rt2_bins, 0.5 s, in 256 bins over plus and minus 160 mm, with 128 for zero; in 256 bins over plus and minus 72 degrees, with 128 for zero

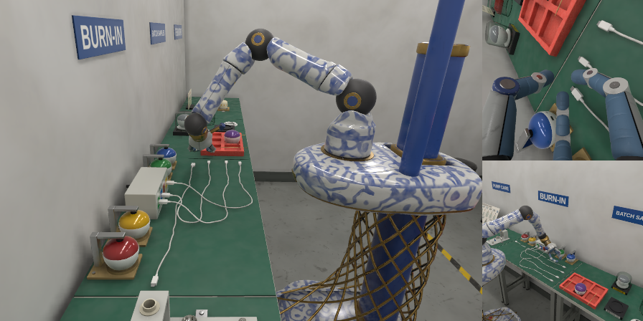R 527 -294 98, -4 -82 -58, 2 58 -82, 26, tips 0 -21 147, 19 11 147, -18 11 146. Base. Camera 441 946 535, -5 -93 -37, -100 4 4

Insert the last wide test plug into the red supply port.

0 149 128 86 128 129 127 207 128 128 128 128 128 128 128 128 128 128 128 128
